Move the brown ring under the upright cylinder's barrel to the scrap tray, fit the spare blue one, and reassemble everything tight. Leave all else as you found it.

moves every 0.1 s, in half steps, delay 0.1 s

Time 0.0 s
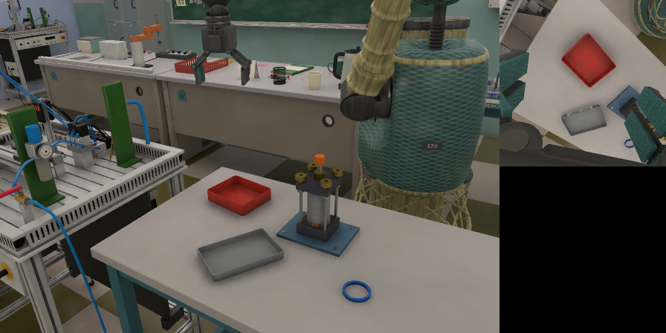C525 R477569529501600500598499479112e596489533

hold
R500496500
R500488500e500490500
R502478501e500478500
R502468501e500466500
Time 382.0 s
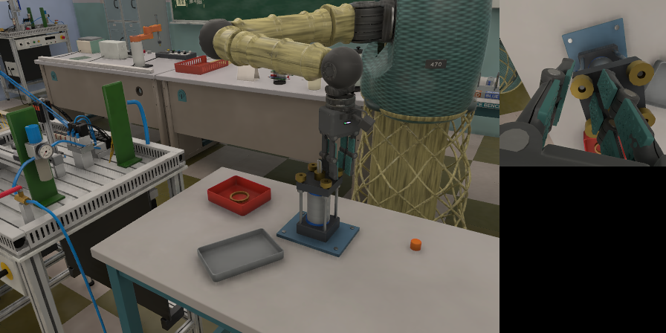C525 R544607471500600500409500459023e474545567

hold
hold
hold
R502500501500528500500
R502500501500558500500
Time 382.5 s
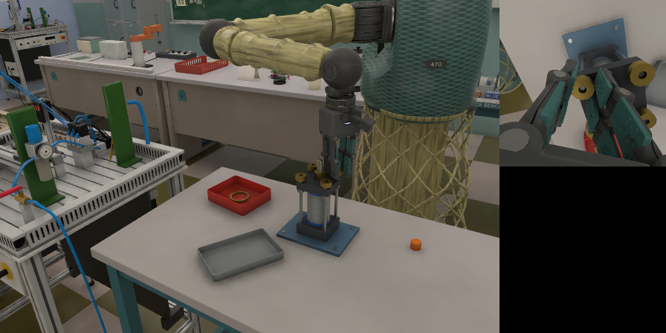C525 R544607471500600500409500460022e474545567

R502500501500580500500e500502500
R503500499500594500500
R503500499500600500500e499500502
R504500501502602501500e499506497
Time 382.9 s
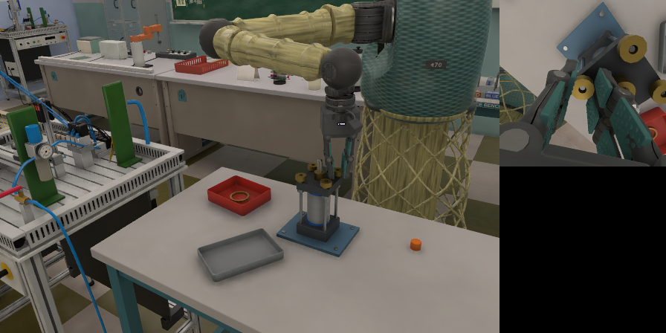C525 R544607471501600500403501523022e474544567

R504500501502602501500
R504500501500610500500e500500500
R504500501500624500500
R503500499502620501500e498504499
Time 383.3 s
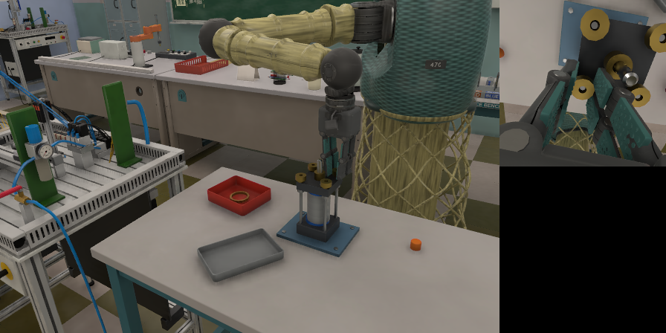C525 R544607471500600500443500582022e474544568

R503500499502604501500
R503500499500600500500e499504497
R503500499500602500500
R503500499501604498500e501502498
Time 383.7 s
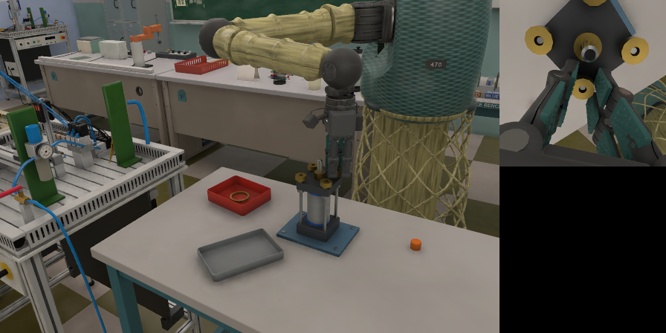C525 R544607471500600499509501600022e474545568

R504500498501600498500
R503500499500612500500e498504499
R498500503500618500500
R499500504501618498500e498504503
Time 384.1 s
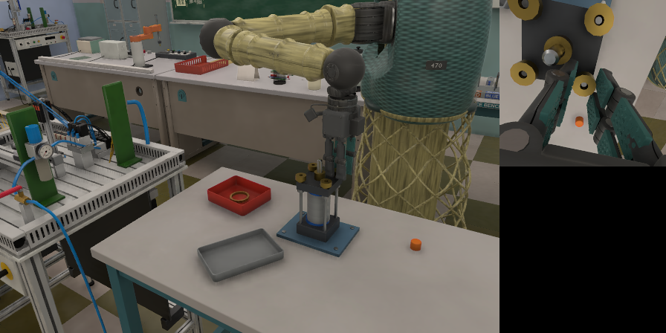C525 R545607470499600500571500570024e474545567

R499500504500610500500
R501500506500608500500e498504503
R503500507500602500500
R503500507501602498500e499504502
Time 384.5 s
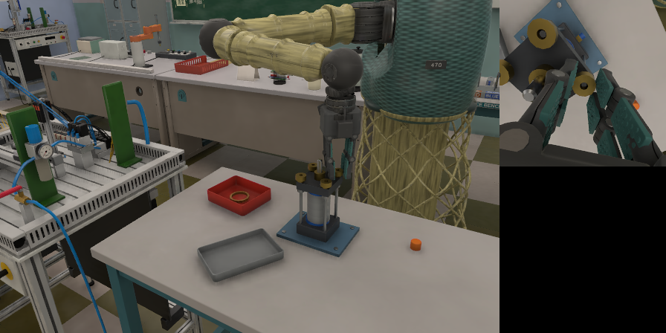C525 R544607470500600499600500494024e474545567

R506500506503602499500
R506500506501602498500e500502500
R507500504501612498500e499504502
R508500505500620500500e499504502
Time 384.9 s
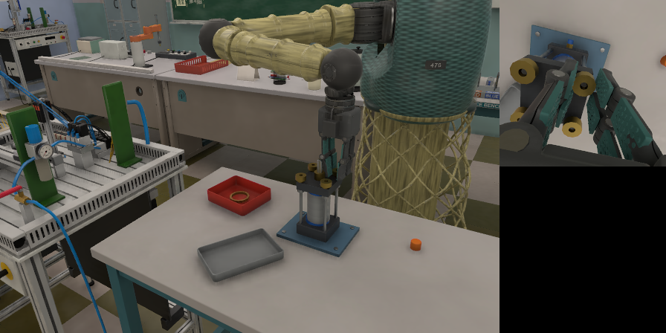C525 R543607470500600500573500432024e474545567

R508500503500616500500e500502500
R509500501501602498500e500502500
R509500501501592498500e499502497
R510500499501578498500e501502498
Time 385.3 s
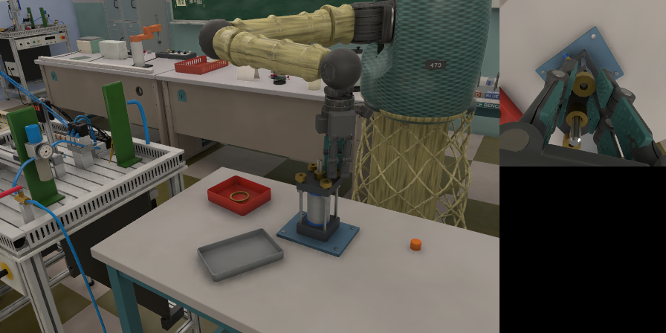C525 R543607471499600500490500401023e474545568

R508500498501552498500
R506498499500528500500
hold
hold
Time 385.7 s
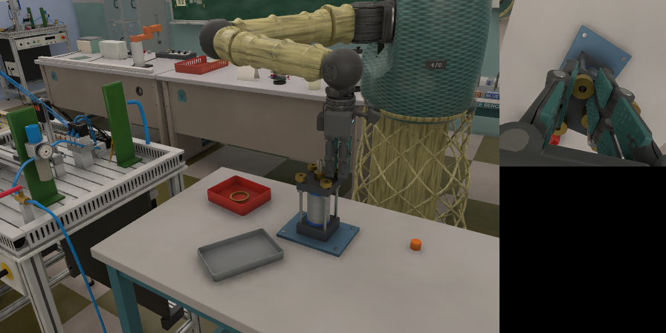C525 R544607471500600500463500407022e474545567

R504498498498508499510
R504498498498508499508
hold
hold
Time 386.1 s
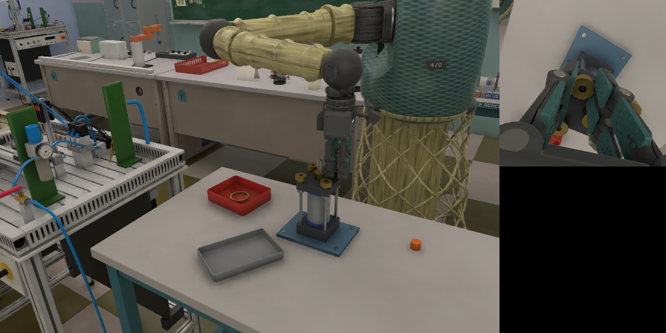C525 R544607471500600500462500408022e474545567

hold
hold
R500498500500500500500
R502486501500494500500
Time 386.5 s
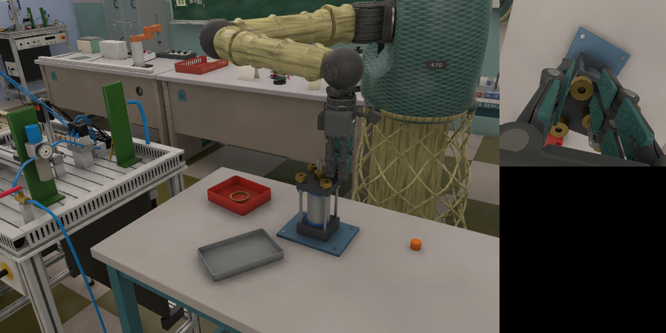C525 R544607471500600500460500409030e474545567

R502474501500484500500
R504474501500464500500e501492498
R509482501500440500500e502496497
R509492501500418500500e501502496
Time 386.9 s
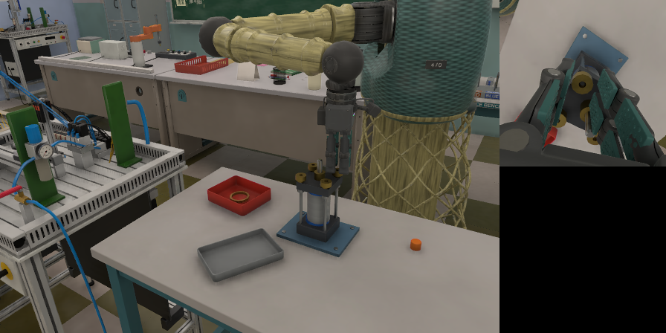C525 R545603471500600500473500404030e474543567

R509496501500404500500e502502497
R506500502500398500500e499498497
R502502501500396500500
R498496499500398500500e500496500
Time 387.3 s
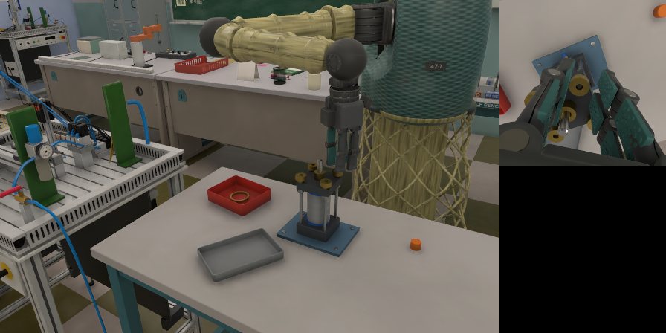C525 R546603471500600500539500408030e474544567

R497502501500400500500
R494502498500402500500e499508502
R492504497500404500500
R496514499500416500500
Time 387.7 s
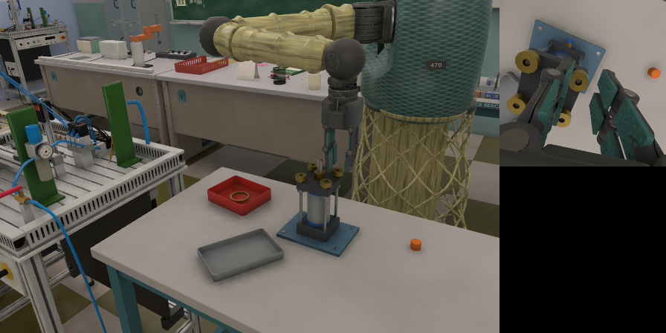C525 R545603471500600500595500469030e474544567

R498520499500438500500e497512501
R502522501500462500500e499516502
R502516501e497506501
R502506501500498500480
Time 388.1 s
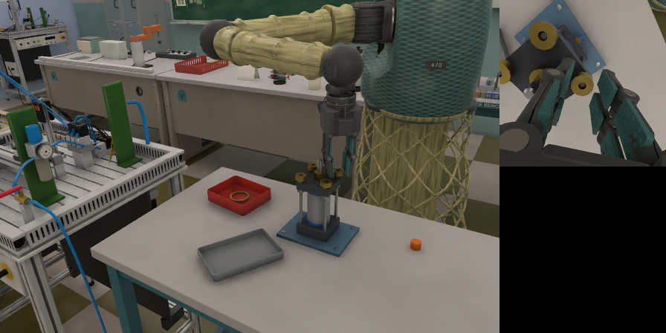C525 R544607471500600500600500509030e474546567

hold
hold
hold
hold
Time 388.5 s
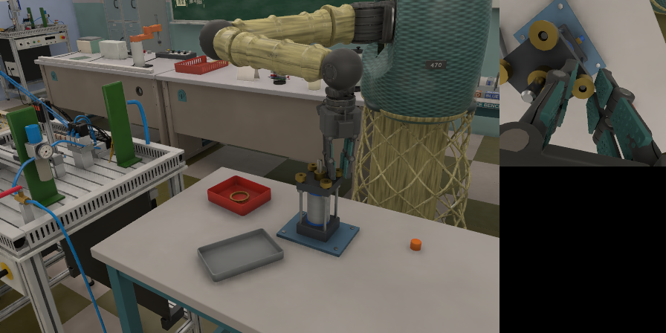C525 R544607471500600500600500509022e474545567

hold
R503498499500528500500
R503498499500558500500e497500501
R503498499500580500500
R503498499500594500500e499502502
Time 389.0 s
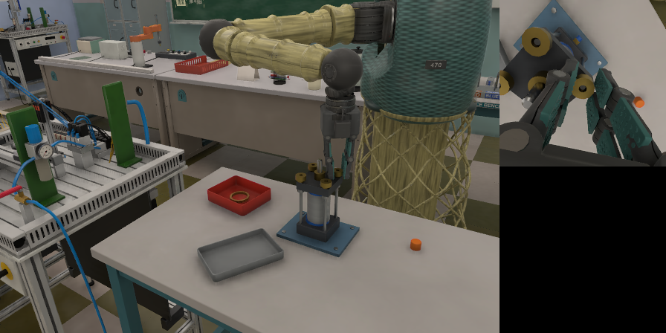C525 R544607471500600500598500481022e474545567

R503498499500600500500
R503498499500604500500e499502497
R504498501500622500500
R504498501500622500500e499502497
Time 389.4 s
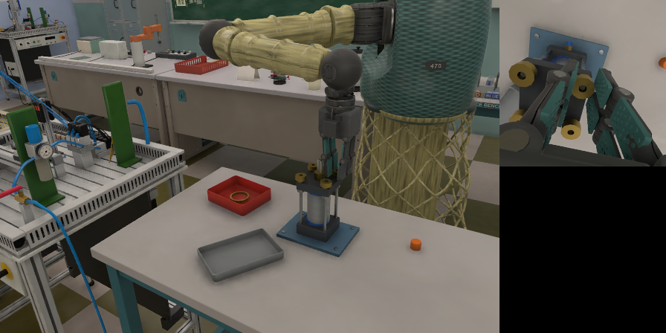C525 R544607471500600500564500423022e474545568

R503498499502604501500
R503498499502590501500e501504496
R503498499500566500500
R503498499500540500500
